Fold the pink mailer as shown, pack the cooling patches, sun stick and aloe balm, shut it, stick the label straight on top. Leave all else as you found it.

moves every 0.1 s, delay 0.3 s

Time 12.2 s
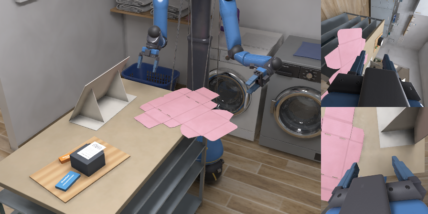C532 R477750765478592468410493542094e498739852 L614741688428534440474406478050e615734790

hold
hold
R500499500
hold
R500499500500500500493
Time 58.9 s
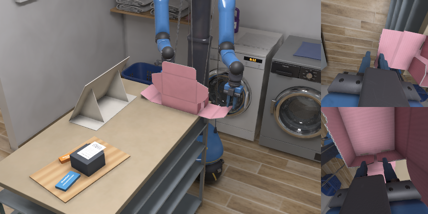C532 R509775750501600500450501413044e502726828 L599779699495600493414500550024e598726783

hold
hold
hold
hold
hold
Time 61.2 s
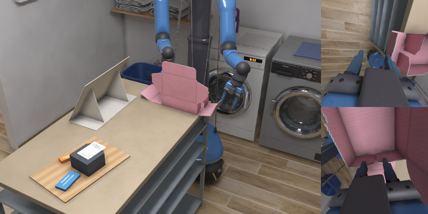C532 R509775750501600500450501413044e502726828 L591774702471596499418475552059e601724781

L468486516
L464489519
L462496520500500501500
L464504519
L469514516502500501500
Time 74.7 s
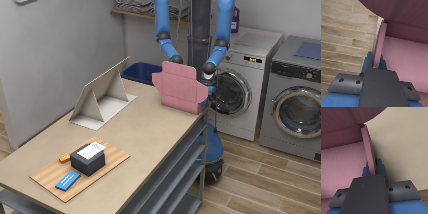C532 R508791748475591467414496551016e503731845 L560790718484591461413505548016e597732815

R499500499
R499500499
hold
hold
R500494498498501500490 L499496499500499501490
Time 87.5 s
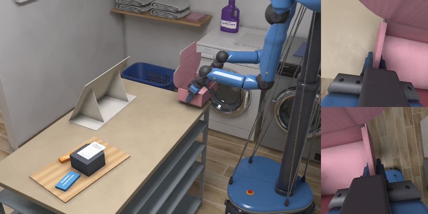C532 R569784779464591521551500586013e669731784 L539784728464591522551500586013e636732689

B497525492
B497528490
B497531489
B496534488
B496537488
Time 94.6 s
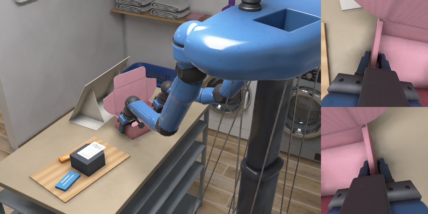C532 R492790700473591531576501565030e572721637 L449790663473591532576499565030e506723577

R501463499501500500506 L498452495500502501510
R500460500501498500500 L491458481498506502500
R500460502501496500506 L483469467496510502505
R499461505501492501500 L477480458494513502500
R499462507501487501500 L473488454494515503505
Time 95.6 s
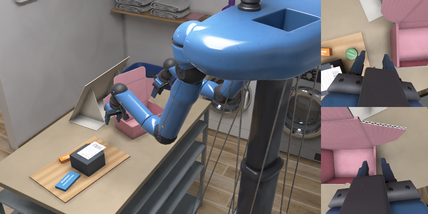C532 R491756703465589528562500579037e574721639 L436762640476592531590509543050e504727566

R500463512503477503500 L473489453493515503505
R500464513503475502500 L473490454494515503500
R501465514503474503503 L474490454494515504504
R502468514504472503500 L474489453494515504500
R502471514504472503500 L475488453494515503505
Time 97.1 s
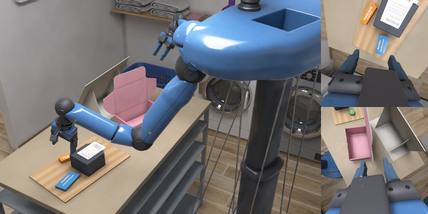C532 R494712724448581472434482573047e566689677 L396745566481597518587525457082e480720548

hold
hold
R500501500 L500501500
R500507500e500507500 L500507500e501508500
R500514500e500515500 L501514500e501516500
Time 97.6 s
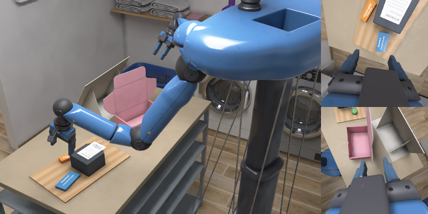C532 R494711724448581472432482571047e566688677 L395745564481597517586525456082e479719547

R500521500e500521500 L501521500e501521500
R500525500e500522499 L500525500e502522500
R500525500e500522499 L500525500e502521500
R500521500e500520500 L500520500e501520500
R500518500e500520500 L500518500e500520500
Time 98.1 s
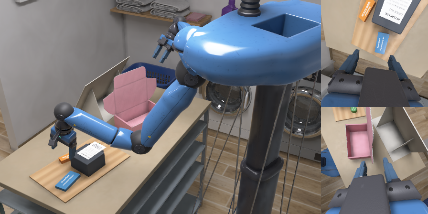C532 R494717724448581472432481571047e566694677 L395751564481597517586525456082e480725547

R501518499e500520500 L500518500e500521500
R500520499e500521500 L500520500e500520500
R500520500e500520500 L500520500e500520500
R500518500e500519500 L500518500e500520500
R500514500e499518501 L500514500e499519500
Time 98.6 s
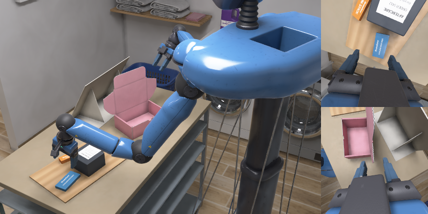C532 R494730724448581472432482571047e566706677 L395763565481597517586525456082e480737548

R500507500e499511501 L500507499e498513500
hold
hold
hold
hold
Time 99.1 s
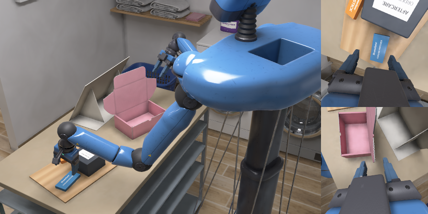C532 R494739724448581472432482571047e566716677 L395772565481597517586525456082e479747548

L500509500499500499497
L500519499497499496500
L501530499496498490500
L500536499495498485500
L500532499496500486494
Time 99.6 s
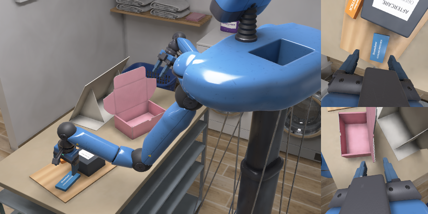C532 R494738724448581472432482571047e566715677 L395773564482597517587524456082e479746548

L500522499498500491500
L501511499499500496500
L501502500500500499500
L501499500
L501499500500500500460
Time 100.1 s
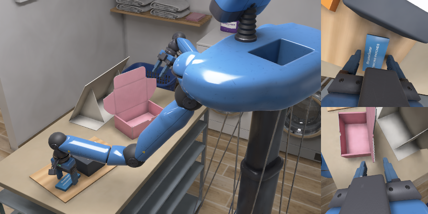C532 R494738724448581472432482571047e566715677 L395790564503599510590501457073e472742549

L500500500500500500460
R500500500 L499500500500500500460
L500500500500500500490
L500500500500500500490
L500500500500500500490
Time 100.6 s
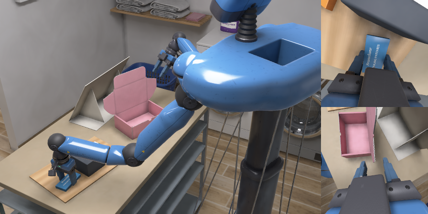C532 R494738724448581472432482571047e566715677 L395790564504599510590500457055e472741549

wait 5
L499487501501499509500
L498473504502498518500
L495463514503494518500
L490459525505490515500
L488460532508487509500
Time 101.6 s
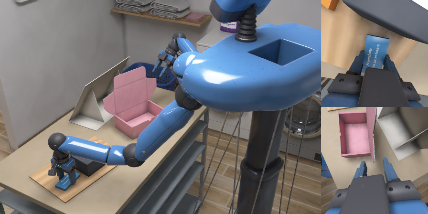C532 R494739724448581472432482571047e566715677 L395788564499599510590505457054e474743549

L489463537509486505500
L493465542510486502500
L499467543509486500500
L507471544509486499500
L514476544508487499500
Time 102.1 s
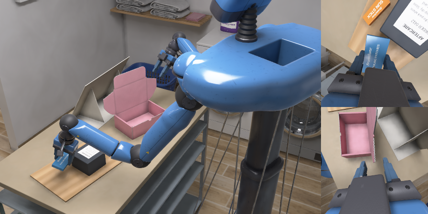C532 R494738724448581472432482571047e566715677 L390767577472595517592531478054e477745553

L519482543508488498500
L523487543508488497500
L527492542507489497500
L531496541506491496500
L534498540506492496500
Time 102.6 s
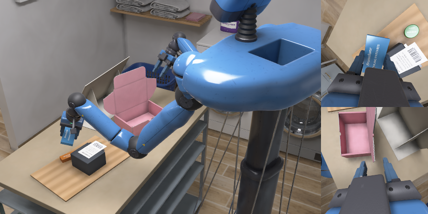C532 R494738724448581472432482571047e566715677 L395753602468592524595531507054e476742563

L535499539506492496500
L535501537506492496500
L536502536505493496500
L537504535504494495500
L538506534503494493500
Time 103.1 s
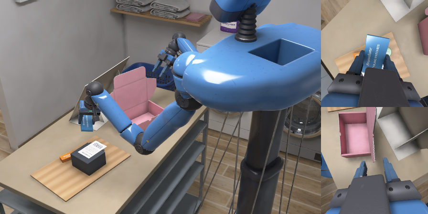C532 R494739724448581472432482571047e566715677 L412751625470591529593522528054e484744572

L538508534502494493500
L538508534501494493500
L539507534501494493500
L539507533501494494500
L539508532501494494500
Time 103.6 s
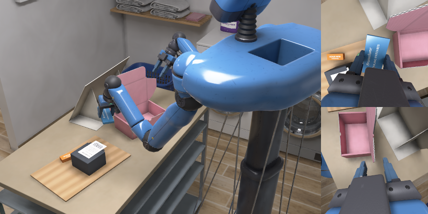C532 R494738724448581472432482571047e566715677 L432754645475592532590510542054e492745579

L540508532501495494500
L540508532501495495500
L540508532501494495500
L540509531500494496500
L540509531499495496500
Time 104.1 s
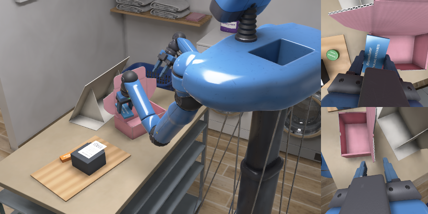C532 R494738724448581472432482571047e566715677 L454758664482594530585499552054e500744587

L539510532498495496500
L537514530496495496500
L528526522495496497500
L516539514495497497500
L506548507493499497500
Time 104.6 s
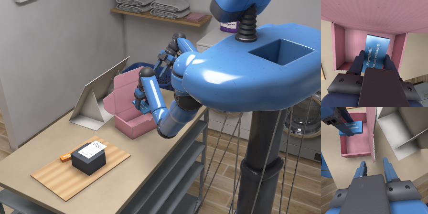C532 R494738724448581472432482571047e566715677 L476764682487595527579494561054e508740597

L501549502492500497500
L499537500493500498500
L499522499494500499510
L499509499
hold
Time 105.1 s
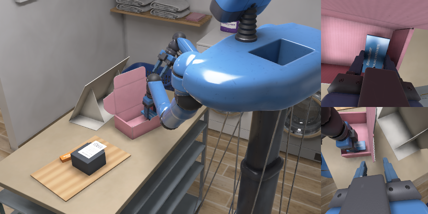C532 R494738724448581472432482571047e566716677 L484786689491599513575498566054e510734605

hold
hold
hold
hold
hold
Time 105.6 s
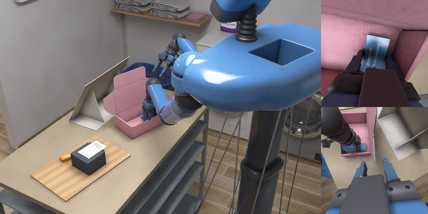C532 R494738724448581472432482571047e566716677 L484792689492599508575501566064e509731607

hold
hold
hold
L501499500
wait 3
L500486499502500500500
L500470499504500500500
L500458499504500501500
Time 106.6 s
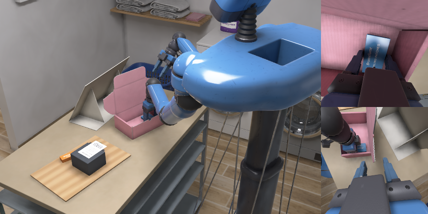C532 R494738724448581472432482571047e566715677 L484792689492599508575501566064e509731607

L499453497504500502500
L490457491504497502500
L477466484504494501500
L466479478504492501500
L458491473504490501500
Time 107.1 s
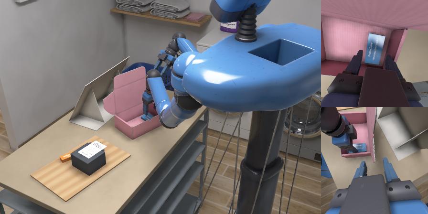C532 R494738724448581472432482571047e566715677 L484775689491599515575497566064e510733605

L456496472503489501500
L456497472502489502500
L457497472502489502500
L457497472502489501500
L457497472501488501500
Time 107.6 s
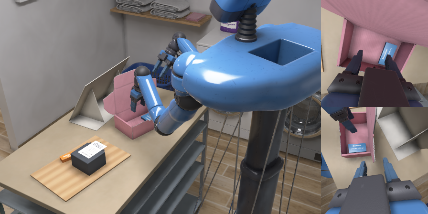C532 R494738724448581472432482571047e566715677 L465764676486597520564493577064e503738597

L457498471500488501500
L458499471500488500500
L458499471500487500500
L458499470499486500500
L458500469499486499500
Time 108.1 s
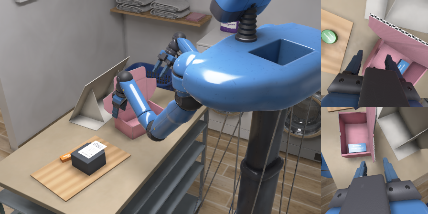C532 R494738724448581472432482571047e566715677 L441763660479596519546492589064e495740589

L459501469499485498500
L460502468499484498500
L461504467498483498500
L462505466498481497497
L464507464499478497500
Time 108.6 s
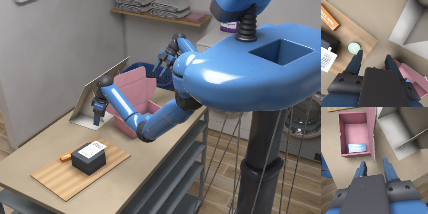C532 R494738724448581472432482571047e566716677 L418763644477597512520492598064e484737585

L466510462499476497500
L471514461499473496500
L476516460499470496500
L482515466499473498500
L489513475499479499500
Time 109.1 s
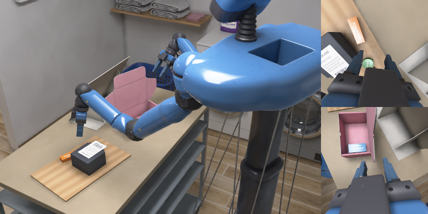C532 R494738724448581472432482571047e566716677 L397767624481598501481495598061e472732580

L496507487499489500500
L500501496500497500500
L501499500
hold
L500501500500500500497
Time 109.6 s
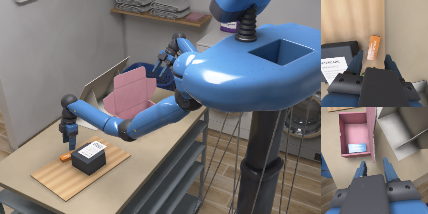C532 R494738724448581472432482571047e566716677 L389775608487599493441498581061e466729575

L500510499500500499500
L500520499501500497500
L500527499501500497500
L500529499501500498500
L500524499500500499493
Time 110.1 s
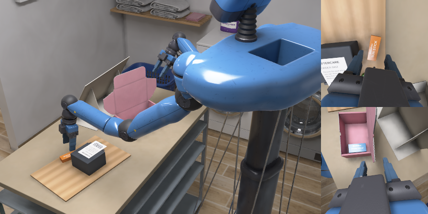C532 R494738724448581472432482571047e566715677 L389776608488599493441498581061e466729575

L500516499500500500500
hold
L501501499
hold
L500500500500500500460
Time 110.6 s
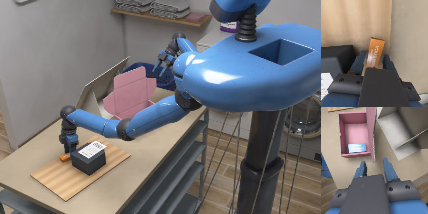C532 R494738724448581472432482571047e566715677 L389790607491599494441500581051e465728575

L500500500500500500460
L500500500500500500463
hold
hold
hold
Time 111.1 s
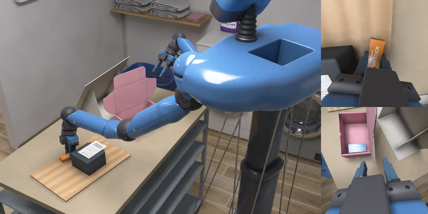C532 R494738724448581472432482571047e566715677 L389790607491599494441500581033e465728575

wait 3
L501485501502501503500
L505472504503502505500
L516469516502506505500
L527471529502511504500
L534475536502514505500
L536479538502516506500
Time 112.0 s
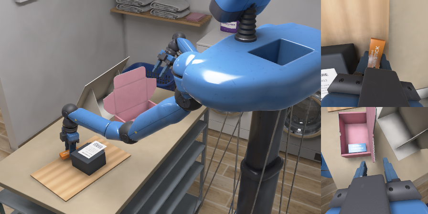C532 R494739724448581472432482571047e566715677 L390784608487599496442495582033e468732573

L536482538503516506500
L536482537503516505500
L537483536503517505500
L538484536502517504500
L539485537501517503500
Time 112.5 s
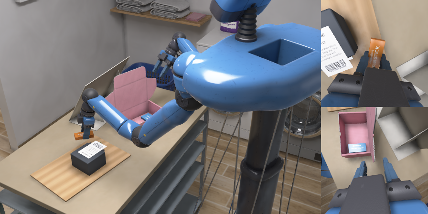C532 R494739724448581472432482571047e566715677 L407771627477597505466487593033e481740578

L539487537501518503500
L540489536501519503500
L541491535500520503500
L542494534499522502500
L543497533499523502500
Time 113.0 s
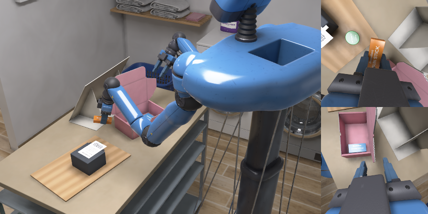C532 R494738724448581472432482571047e566715677 L428763647473595517500482598033e491742583

L545501531498524502500
L546505529496525502500
L546509528495526502500
L544515525495526501500
L533528519494521499500
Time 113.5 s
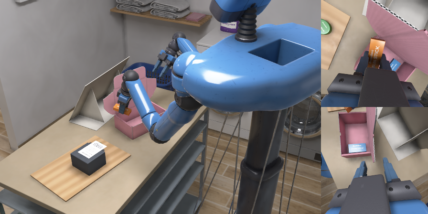C532 R494738724448581472432482571047e566715677 L452760666477594526542485590033e500742590

L521542513493514498500
L509550506491506496500
L501551502489501495500
L499539500491500497500
L499523499494500499510
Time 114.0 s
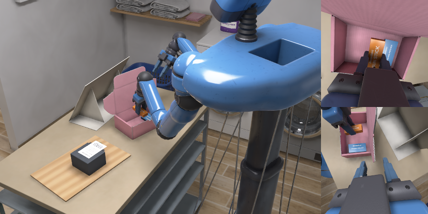C532 R494738724448581472432482571047e566715677 L472774679487597522575495566033e507741595

L500509499497500499509
L500501499
hold
hold
hold
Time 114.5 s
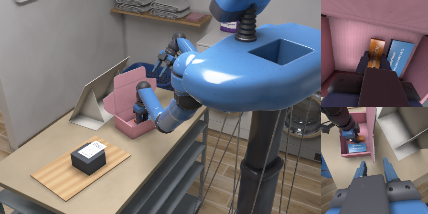C532 R494739724448581472432482571047e566716677 L472791679493599508576500565033e505736600

hold
hold
hold
L500484500505500501500
L500468500509500502500
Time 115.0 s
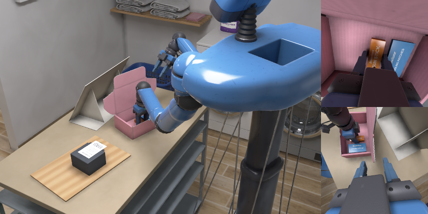C532 R494739724448581472432482571047e566715677 L472792679493599508576500565042e505736600

L501455499510500504500
L499449496509500505506
L490455487506503504500
L478466477502506503512
L467481469499508503500
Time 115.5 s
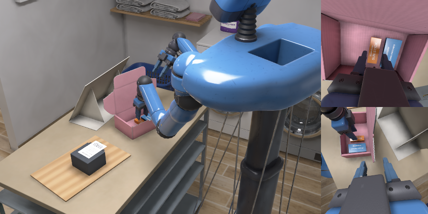C532 R494738724448581472432482571047e566715677 L472776679489597520576495565042e506740596

L461492464499510504518
L459497462499511504500
L460500462498511504506
L461502463498510503500
L461505463498510503505
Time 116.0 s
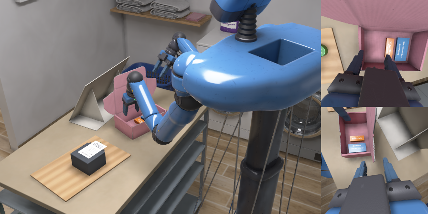C532 R494739724448581472432482571047e566715677 L457763664485596525585499553060e502744588

L461508464498510504500
L461511464498510504506
L462513464497510503500
L464514466497510503503
L470512472498508503500
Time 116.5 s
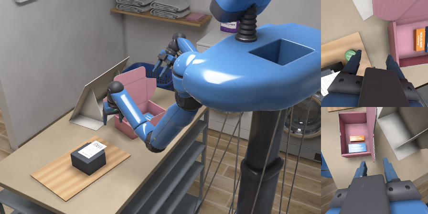C532 R494738724448581472432482571047e566715677 L435766643484595525594506535077e494746578

L478509479499506502500
L488505489
hold
hold
hold
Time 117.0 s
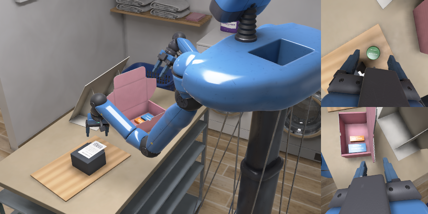C532 R494738724448581472432482571047e566716677 L419773628484596525597511520080e489747571

hold
L500510498496500496497
L500521496491500492494
L500530496490500491500
L500533497492500492491
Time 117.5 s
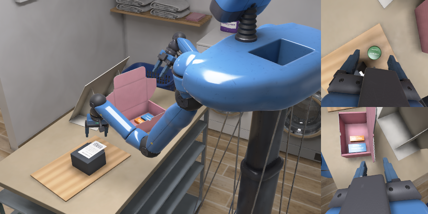C532 R494738724448581472432482571047e566715677 L419773628485596524597511520080e488747570

L500527498495500495500
L500518499
L500508500
hold
hold
